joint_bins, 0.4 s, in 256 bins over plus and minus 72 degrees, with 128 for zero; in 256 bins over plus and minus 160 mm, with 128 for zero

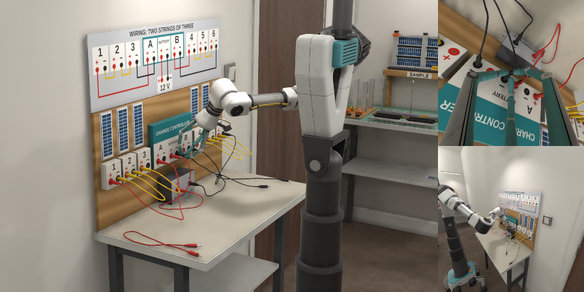R joints 39 50 -63 117 27 -72 -30, 618 -214 971, 55 3 -84, -6 100 -1, 12, tips 0 -13 200, 11 6 199, -10 6 199. Torso joints 513. Base. Camera -625 1631 1631, 49 -83 -27, -86 -51 0

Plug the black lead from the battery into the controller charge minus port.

93 124 137 113 42 159 170 17 128 128 128 128 128 128 128 128 128 128 128 128 128
